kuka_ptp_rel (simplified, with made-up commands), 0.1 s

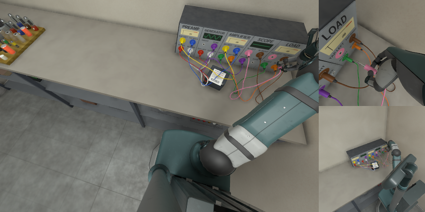R joints 33 43 67 56 66, 637 -332 988, 27 48 -83, -1 -87 -50, 2, tips 18 35 106, 19 58 108, 6 45 63. Torso joints 591. Base. Camera -2 189 1520, 40 11 -91, 26 -96 0

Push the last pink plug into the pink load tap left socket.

PTP_REL {A1 -0.46, A2 3.10, A3 -4.29, A4 1.25, A5 0.05}
GRIP(0.0)
